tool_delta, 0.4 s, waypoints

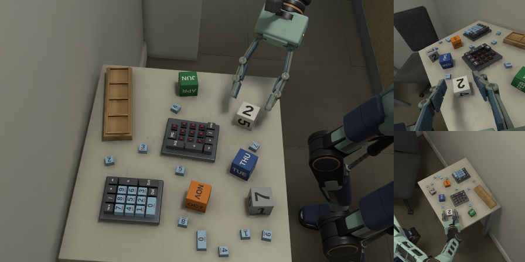R 166 728 620, -34 57 -75, -91 1 42, 64. Camera 800, 5 81 58, 100 -6 0

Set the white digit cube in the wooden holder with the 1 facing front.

R467499526501500499500
